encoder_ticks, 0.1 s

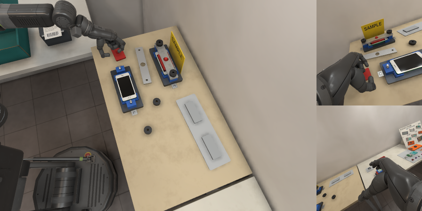R joints 118 78 -54 137 -91 77 -71, 384 -201 1164, 39 70 -60, 89 -44 7, 96, tips 15 -12 123, 21 106 124, 4 106 125, -13 107 122, -28 104 102. L joints 88 113 -81 111 99 -44 24, 382 526 903, 18 -32 -93, -93 -37 -5, 19, tips 17 -23 106, 17 -70 108, 6 -44 74, -10 -40 66, -22 -40 59. Torso joints 187. Camera 525 40 1525, 5 37 -93, 100 -6 3
3388,2940,1433,3611,1008,2920,1241,96,15,-12,123,21,106,124,4,106,125,-13,107,122,-28,104,102,3054,3339,1131,3312,3173,1549,2322,19,17,-23,106,17,-70,108,6,-44,74,-10,-40,66,-22,-40,59,187

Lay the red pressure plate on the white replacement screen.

3389,2940,1433,3611,1007,2920,1241,96,15,-12,123,21,106,124,4,106,125,-13,107,122,-28,104,102,3076,3327,1097,3224,3280,1546,2215,8,17,-27,104,18,-64,105,6,-44,73,-10,-40,65,-21,-40,59,187
